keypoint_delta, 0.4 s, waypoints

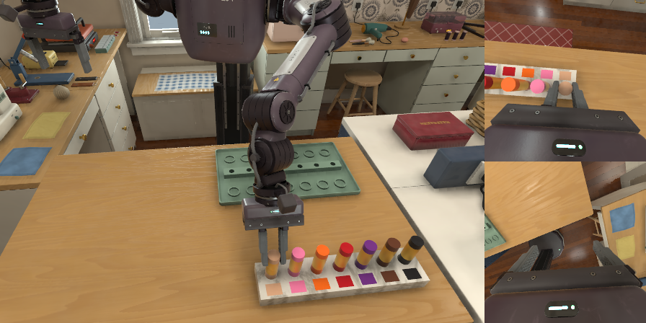R -445 316 719, 0 100 0, -98 0 18, 110. L 68 526 310, 6 87 -49, -99 0 -12, 25. Base. Camera 1500, 1 66 75, 100 -1 0

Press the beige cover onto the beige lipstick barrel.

R500500499 L500520501524500505476500499 B500500500
